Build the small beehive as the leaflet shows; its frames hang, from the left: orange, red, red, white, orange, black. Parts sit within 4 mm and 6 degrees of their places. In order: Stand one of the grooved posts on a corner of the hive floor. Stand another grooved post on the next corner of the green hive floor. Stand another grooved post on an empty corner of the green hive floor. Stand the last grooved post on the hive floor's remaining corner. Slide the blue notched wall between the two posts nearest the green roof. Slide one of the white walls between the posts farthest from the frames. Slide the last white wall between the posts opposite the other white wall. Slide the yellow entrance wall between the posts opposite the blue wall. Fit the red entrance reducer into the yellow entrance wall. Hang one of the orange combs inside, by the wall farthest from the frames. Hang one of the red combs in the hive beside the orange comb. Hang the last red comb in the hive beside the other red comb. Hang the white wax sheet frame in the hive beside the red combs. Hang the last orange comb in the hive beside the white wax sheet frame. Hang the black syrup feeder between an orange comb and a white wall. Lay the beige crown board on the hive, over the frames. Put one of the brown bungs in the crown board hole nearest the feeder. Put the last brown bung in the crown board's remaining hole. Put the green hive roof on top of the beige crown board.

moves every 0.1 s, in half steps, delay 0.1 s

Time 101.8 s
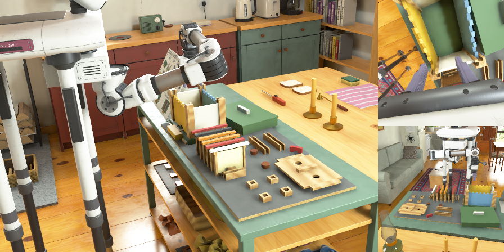C524 R497647687497600508598501522060e514600594

R593530447509520501500
R593536447510520503500
R591538448512520502500
R589542449511520500500
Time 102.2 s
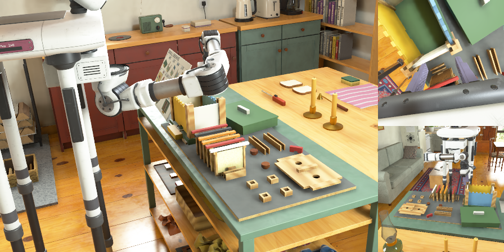C524 R517653676497599516600502507060e512607577

R589544449510520498500
R587548449510520498500
R587548449510518498500
R588548451510518498500
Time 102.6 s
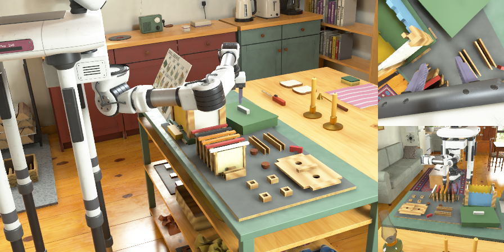C524 R535662665500597524600502492060e509616565

R589548449510518498500
R587548449510520498500
R587550449509520496500
R587548449509518496500
